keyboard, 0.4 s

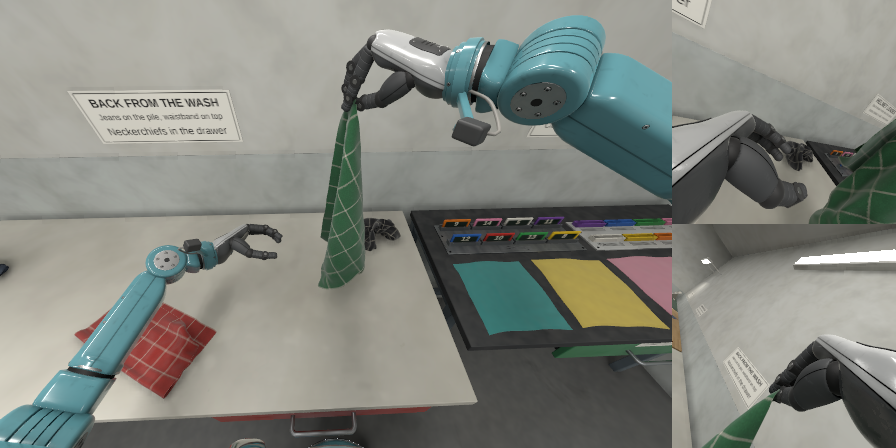R 22 99 377, -59 68 45, -56 -74 38, 0, tips 10 45 123, 21 47 124, 5 54 127. L -156 435 400, 94 34 -1, -1 0 -100, 44, tips 15 -17 124, 21 -76 125, 4 -76 125. Base. Head 0 42. Camera 1501, 0 67 74, 100 0 0

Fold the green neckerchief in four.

R> s2 k1 q11 j1
